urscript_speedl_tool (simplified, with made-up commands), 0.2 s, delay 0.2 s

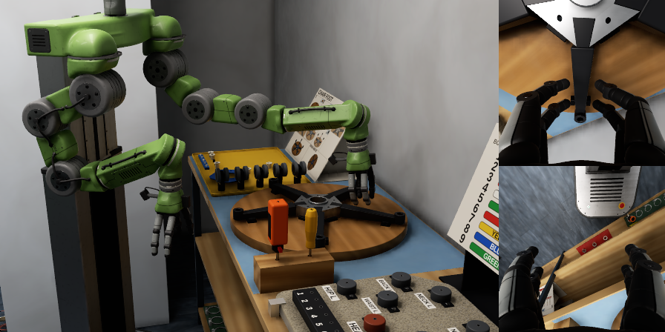R -214 724 1536, 0 100 0, 32 0 95, 126, tips 18 -74 147, 18 74 147, -18 74 147, -18 -74 147. L 334 680 1728, 15 99 -5, 38 -1 93, 37, tips 18 26 147, 18 -26 147, -18 -26 147, -18 26 147. Base. Camera 782, 0 32 95, 100 1 0

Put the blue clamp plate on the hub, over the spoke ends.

right: speedl(in_tool([0.002, -0.002, 0.000, 0.00, 0.00, 0.00]), a=5)
right: rq_move(0)
right: set_thumb([0.000, 0.000, 0.000])
right: set_index([0.000, 0.000, 0.000])
right: set_middle([0.000, 0.000, 0.000])
right: set_ring([0.000, 0.000, 0.000])
left: speedl(in_tool([0.002, -0.003, -0.002, 0.00, 0.00, 0.00]), a=5)
left: rq_move(182)
left: set_thumb([0.000, 0.000, 0.000])
left: set_index([0.000, 0.000, 0.000])
left: set_middle([0.000, 0.000, 0.000])
left: set_ring([0.000, 0.006, 0.000])
set_base([0.085, -0.159, 0.25])
